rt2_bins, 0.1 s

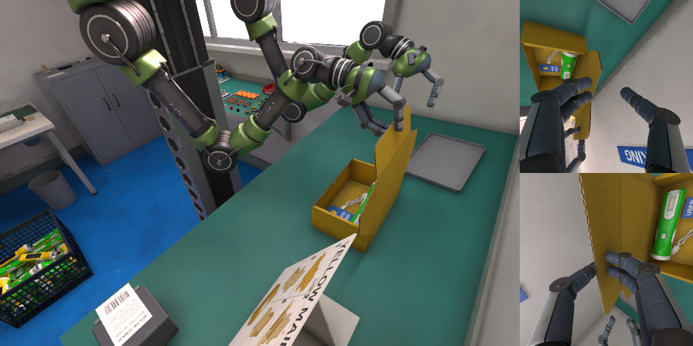R 610 58 296, 70 3 -72, -72 -2 -70, 1, tips 0 -11 146, 12 7 146, -12 7 146. L 607 266 261, 48 -44 -76, 86 39 31, 40, tips 0 29 145, 12 -28 146, -12 -28 146. Base. Camera 745 -477 602, -57 52 -63, 74 66 -12

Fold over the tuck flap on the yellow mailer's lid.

0 124 127 125 129 111 128 255 128 128 128 128 128 128 128 128 128 128 128 128 128 128 128 173 128 128 128 128 128 128 128 128 128 128 128 128
